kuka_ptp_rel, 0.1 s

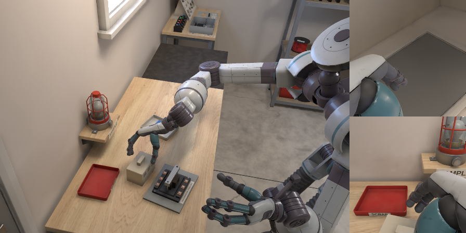R joints 96 35 -77 101 -147 73 -67, 858 -24 997, 29 45 -84, 84 -55 0, 92, tips 22 2 153, 30 114 155, 6 114 155. L joints 39 17 27 130 32 -43 75, 678 423 1291, 83 -53 18, -48 -84 -27, 119, tips 21 13 152, 30 -130 154, 6 -130 154. Torso joints 464. Camera 907 928 1952, -15 -78 -61, -99 15 5

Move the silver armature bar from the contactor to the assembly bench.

R: PTP_REL {A1 1.10, A2 -0.58, A3 -0.40, A4 1.39, A5 0.64, A6 3.31, A7 -0.18}
R: GRIP(89.9)
R: SET_thumb({thumb_x -0.1, thumb_y 1.1, thumb_z 0.0})
R: SET_middle({middle_x 0.0, middle_y -1.7, middle_z 0.0})
